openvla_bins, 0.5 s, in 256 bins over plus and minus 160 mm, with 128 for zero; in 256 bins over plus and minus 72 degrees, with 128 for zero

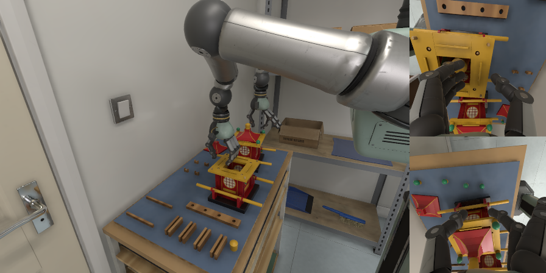R 279 -61 1096, 4 92 39, 86 16 -48, 38, tips 0 -28 145, 23 102 129, 0 27 147, -23 103 129. L 66 77 804, 6 92 38, -86 -15 49, 49, tips 0 34 145, 23 -33 147, 0 -32 147, -23 -32 147. Base. Camera 556, -5 -92 -39

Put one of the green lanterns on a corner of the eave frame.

115 174 182 127 129 126 91 128 128 128 128 128 128 128 128 128 128 128 128 121 136 47 128 127 128 100 128 128 128 128 128 128 128 128 128 128 128 128 128 128 128
